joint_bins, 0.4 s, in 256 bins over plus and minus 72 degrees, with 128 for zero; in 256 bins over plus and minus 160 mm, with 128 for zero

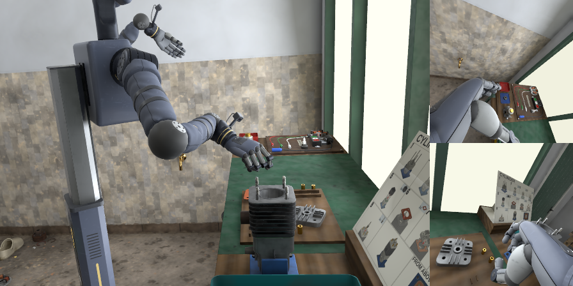R joints -20 62 -15 136 -9 -106 122, 353 -446 185, 32 -26 -91, 17 -93 33, 19, tips 17 23 107, 17 71 108, 6 44 75, -10 41 66, -22 39 59. L joints 42 80 0 125 74 -91 123, 478 371 555, 64 -54 -54, -44 -84 32, 96, tips 15 12 123, 21 -106 124, 4 -106 125, -13 -107 122, -28 -104 102. Torso joints 861. Base. Camera -273 -1347 576, 45 86 -26, 88 -48 -7

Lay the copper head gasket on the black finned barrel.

146 113 104 119 120 142 112 50 128 128 128 128 128 128 128 128 128 128 128 128 128 128 128 126 128 130 128 128 128 128 255 128 128 128 128 128 128 128 128 128 128 128 128 128 128 128 129 128 128 128
